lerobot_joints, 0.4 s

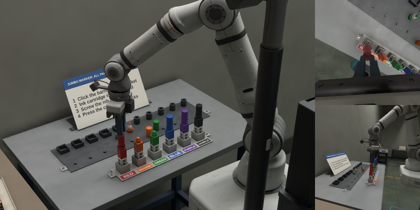R joints -41 17 114 0 48 0, 408 298 167, 0 0 -100, 65 -76 0, 10. Torso joints 490. Base. Camera -820 907 1036, 74 -45 -49, -52 -85 -1
{"j1.pos": -40.5, "j2.pos": 17.4, "j3.pos": 114.1, "j4.pos": 0.2, "j5.pos": 48.4, "j6.pos": 0.0, "grip.pos": 9, "t1.pos": 489.9, "forward.pos": 0.0, "left.pos": 0.0, "turn_left.pos": 0.0}

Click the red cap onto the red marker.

{"j1.pos": -40.5, "j2.pos": 17.6, "j3.pos": 114.2, "j4.pos": 0.2, "j5.pos": 48.1, "j6.pos": 0.0, "grip.pos": 6, "t1.pos": 489.9, "forward.pos": 0.0, "left.pos": 0.0, "turn_left.pos": 0.0}
